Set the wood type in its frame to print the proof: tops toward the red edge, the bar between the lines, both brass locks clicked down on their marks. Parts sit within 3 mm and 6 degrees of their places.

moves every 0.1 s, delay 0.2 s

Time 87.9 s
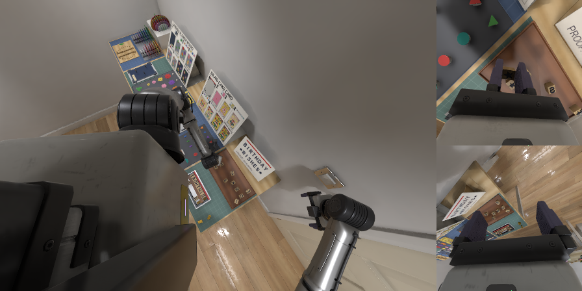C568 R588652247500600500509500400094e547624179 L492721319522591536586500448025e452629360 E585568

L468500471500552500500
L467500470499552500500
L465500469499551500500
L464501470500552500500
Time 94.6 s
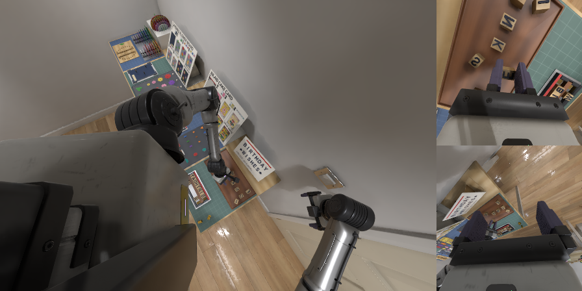C568 R588652247500600500509500400094e547624179 L510721284533591474438500421025e486627359 E585568

L470500499500449499500
L469500499501450499500e460521475
L468500499501450500500
L467501499501449500500
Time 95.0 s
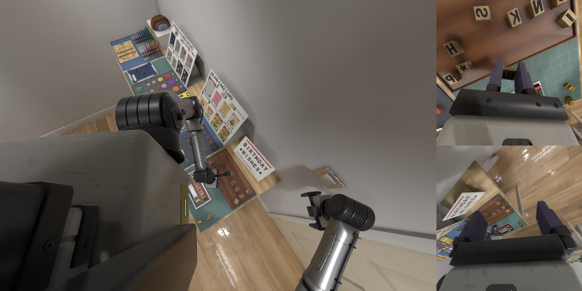C568 R588652247500600500509500400094e547624179 L498721283542591501505499400025e466636353 E585568

L464501498501450500500
L463501497500450500500
L463500496500449500500
L462500495501450500500
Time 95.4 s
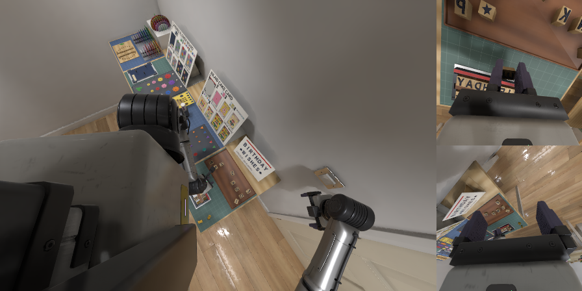C568 R588652247500600500509500400094e547624179 L484721283530591530571500429025e450643341 E585568

L461500494501450500500
L461500493500450500500
L463500492500452500500
L469502492500460500500
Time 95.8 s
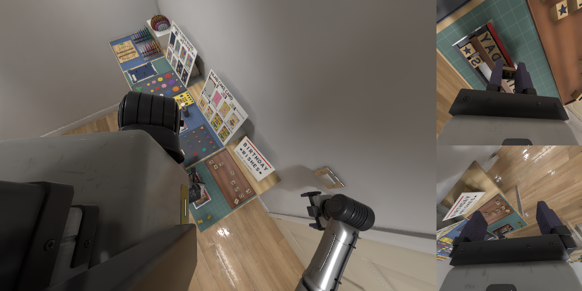C568 R588653247500600500509500400094e547624179 L468721281502591542600500496025e434645328 E585568

L478504493500471500500
L487505496500482500500
L494505498500491500500
L498503499
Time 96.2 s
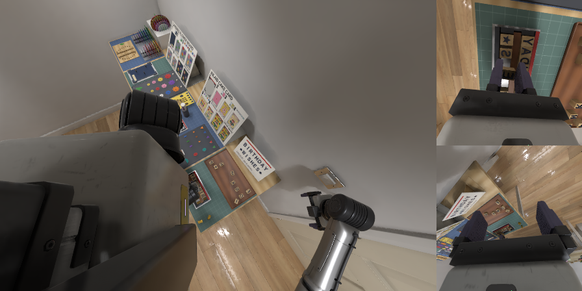C568 R588653247500600500509500400094e547624179 L456722278480591537588500547025e421643319 E585568

hold
hold
L496504506
L493509511
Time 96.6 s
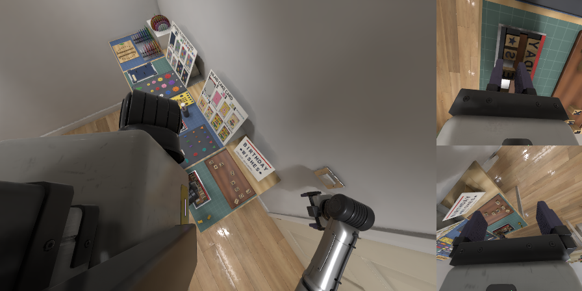C568 R588653247500600500509500400094e547624179 L455723277478591536586500552025e420643317 E585568

L494512511
L497512507
L498511504
L497509505500500500514
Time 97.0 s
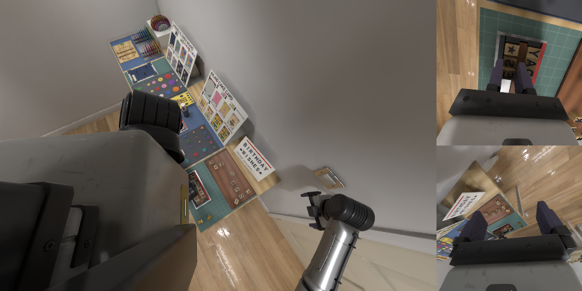C568 R588653247500600500509500400094e547624179 L453727281479591536586500551025e419642319 E585568

L498505503500500500510
hold
hold
hold
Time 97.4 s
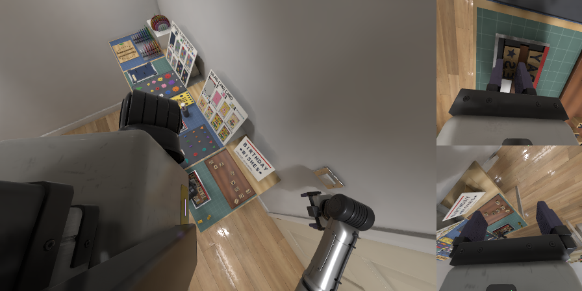C568 R588652247500600500509500400094e547624179 L452730282479591536586500551026e420643319 E585568

hold
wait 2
L500491500
L502483501500500500496
L514483509
